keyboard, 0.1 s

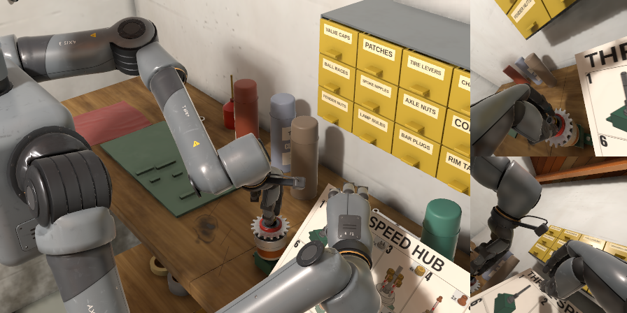R 150 650 815, 16 56 81, 8 -83 55, 12, tips 17 32 124, 25 61 124, 6 61 124, -14 61 121. L 34 737 928, 1 100 0, -23 1 -97, 12, tips 17 -32 124, 25 -61 126, 6 -60 125, -13 -40 67. Base. Camera 1780, -3 54 84, 100 5 0

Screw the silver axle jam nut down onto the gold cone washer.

L> x12 thumb 0 -2 -1 index -1 2 0 ring 0 0 -2
